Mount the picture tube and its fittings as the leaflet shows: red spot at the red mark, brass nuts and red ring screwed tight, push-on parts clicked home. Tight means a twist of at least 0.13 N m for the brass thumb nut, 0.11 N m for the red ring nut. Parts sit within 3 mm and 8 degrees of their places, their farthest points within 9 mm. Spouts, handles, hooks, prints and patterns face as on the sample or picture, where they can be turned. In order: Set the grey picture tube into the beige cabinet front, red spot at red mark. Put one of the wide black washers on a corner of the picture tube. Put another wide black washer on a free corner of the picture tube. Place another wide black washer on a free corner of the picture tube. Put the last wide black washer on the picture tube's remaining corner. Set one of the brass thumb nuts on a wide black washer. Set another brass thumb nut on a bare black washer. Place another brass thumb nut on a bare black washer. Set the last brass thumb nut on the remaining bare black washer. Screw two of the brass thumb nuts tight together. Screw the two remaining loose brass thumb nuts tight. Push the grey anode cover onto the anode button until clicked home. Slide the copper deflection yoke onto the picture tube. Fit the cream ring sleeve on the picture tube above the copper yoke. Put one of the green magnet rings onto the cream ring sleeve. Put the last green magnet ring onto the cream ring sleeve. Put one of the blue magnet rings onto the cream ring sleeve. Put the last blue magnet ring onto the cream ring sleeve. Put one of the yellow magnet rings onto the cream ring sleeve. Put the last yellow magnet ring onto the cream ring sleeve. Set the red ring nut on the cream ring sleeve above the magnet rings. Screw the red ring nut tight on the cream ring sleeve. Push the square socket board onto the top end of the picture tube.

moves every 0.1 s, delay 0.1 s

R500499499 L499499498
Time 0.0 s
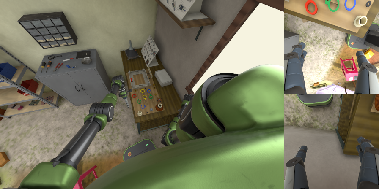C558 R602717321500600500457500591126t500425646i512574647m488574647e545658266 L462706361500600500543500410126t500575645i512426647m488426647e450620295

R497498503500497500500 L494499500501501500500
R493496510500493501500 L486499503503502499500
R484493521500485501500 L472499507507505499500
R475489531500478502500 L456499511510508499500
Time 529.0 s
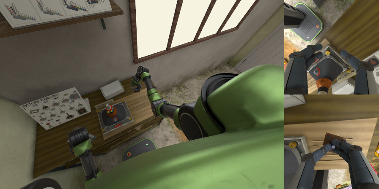C558 R489699387499600500589500546000t500492645i512509646m488509647e532645312 L407686276501600500409500541046t500531645i512469647m488469646e460653194

R501472499e499471501 L500472499e500472501
R501471499e499471501 L500472499e500472501
R500471499e499471501 L501471499e500472501
R500472499e499471501 L501473499e500472500
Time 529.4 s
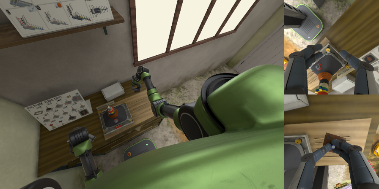C558 R489699387499600500589500546000t500492645i512509646m488509647e532645312 L407686276501600500409500541046t500531645i512469647m488469646e460653194

R500477499e499471501 L501477499e500472499
R500485499e499478501 L500485499e500478499
hold
hold
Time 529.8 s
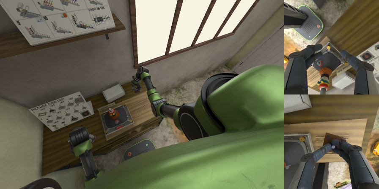C558 R489700387499600500589500546000t500492645i512509646m488509647e532645312 L407687276501600500409500541046t500531645i512469647m488469646e460653193

hold
R501498499
hold
hold
R496495493500499500500
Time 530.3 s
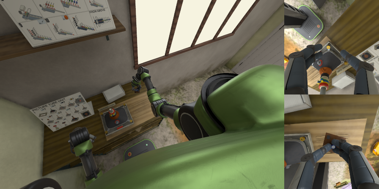C558 R489701387499600500589500546000t500492645i512509646m488509647e532645312 L407688276501600500409500541046t500531645i512469647m488469646e460653193

R490492486500497500500
R480487475500495500500
R472483466500494499500
R466478457500492499500
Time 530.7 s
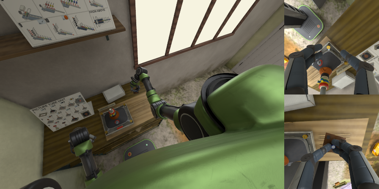C558 R485698382499600500587500549000t500492645i512509646m488509647e531646310 L407688276500600500409500541046t500531645i512469647m488469646e460653193

R462475453500491500500
R461475450499490500500
R460474450499490500500
R460475449499490500500
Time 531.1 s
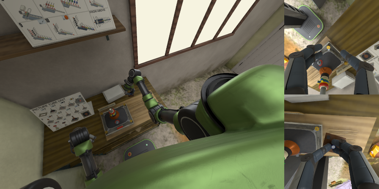C558 R473691368500600501582500557000t500492645i512509646m488509647e528649303 L407688276501600500409500541046t500531645i512469647m488469646e460653193

R459474450500489500500
R460474449500489500500
R460474450500489500500
R463476452499490500500
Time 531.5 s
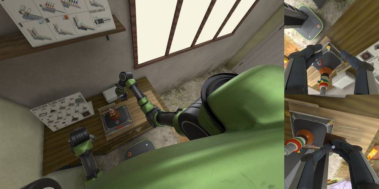C558 R460683352500600501575499567000t500492645i512509646m488509647e524650298 L407688276501600500409500541046t500531645i512469647m488469646e460653193

R466478457499491500500
R474483466499493500500
R482488476499495500500
R490493486
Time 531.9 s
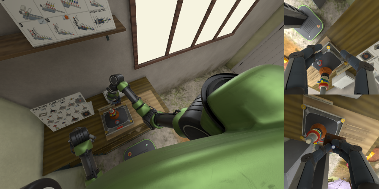C558 R449676339501600500568499573000t500492645i512509646m488509647e519649295 L407688276501600500409500541046t500531645i512469647m488469646e460653194

R495495493
R498497497500499501500
hold
R501499499
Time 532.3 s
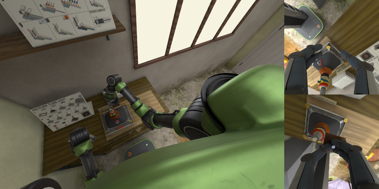C558 R447675337501600500566500575000t500492645i512509646m488509647e518649295 L407688276501600500409500541046t500531645i512469647m488469646e460653194

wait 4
R502500500
hold
hold
hold
